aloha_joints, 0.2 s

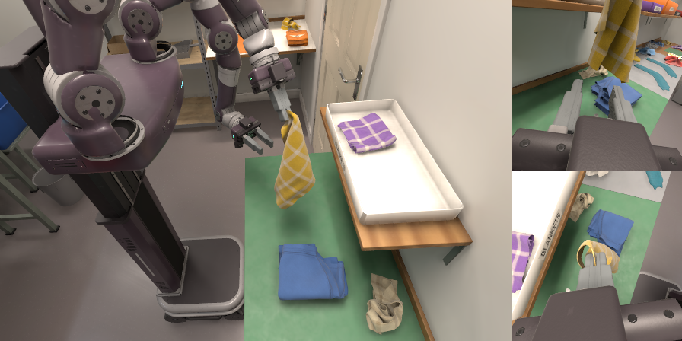R joints -39 22 29 96 129 -53 -40, 424 -71 1241, 30 -55 -78, -88 -48 0, 2. L joints 13 65 81 47 -63 -91 -14, 368 54 1032, 62 -78 -9, -78 -62 -2, 36. Torso joints 985. Base. Camera 371 -630 1653, -4 68 -73, 100 -2 -7
[0.219, 1.135, 1.420, 0.828, -1.107, -1.589, -0.236, 0.39, -0.683, 0.393, 0.510, 1.679, 2.258, -0.933, -0.702, 0.02, 0.985, 0.000, 0.000, 0.000]

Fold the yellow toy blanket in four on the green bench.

[0.066, 1.156, 1.422, 0.821, -0.911, -1.657, -0.219, 0.39, -0.674, 0.433, 0.483, 1.632, 2.326, -0.991, -0.695, 0.01, 0.985, 0.000, 0.000, 0.000]
